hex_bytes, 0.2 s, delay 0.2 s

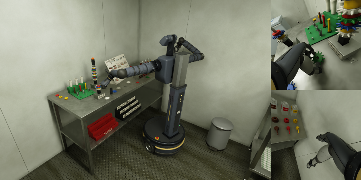R 542 529 2095, 0 100 0, -11 0 99, 96, tips 15 -12 123, 21 106 124, 4 106 125, -13 107 122, -28 104 102. L -349 796 1567, -24 95 22, 67 0 74, 19, tips 19 -22 108, 17 -69 107, 6 -44 64, -10 -41 57, -22 -41 52. Base. Camera 1613, 1 46 89, 100 -2 0

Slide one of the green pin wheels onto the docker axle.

80080080080080080000080080080080080080080080080080080080080080080076480E5B781C7F57DEF457FC82C8138007D981B8008008008017EF7F7800800800800800800
